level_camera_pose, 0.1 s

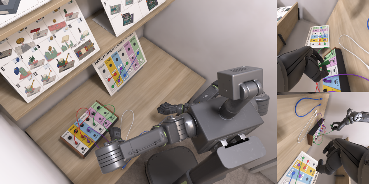R 204 1207 620, -59 36 73, -79 -3 -62, 12, tips 14 22 90, 14 57 92, 6 37 62, -9 33 56, -18 33 50. L -81 1217 433, -44 87 24, -16 19 -97, 1, tips 15 -29 90, 16 -47 91, 6 -38 52, -8 -36 47, -19 -35 43. Base. Camera 2187, 5 86 51, 100 -6 0
R551802405441536573421497438012t500500500i500500500m500500500r500500500l500500500 L480804358456587524484519403001t500500500i500500500m500500500r500500500l500500500 B500500500

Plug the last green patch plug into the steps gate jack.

R551802405442536573421497438012i500501500l499500499 L466803351437573528473513405000t503481489i504517488l501500500
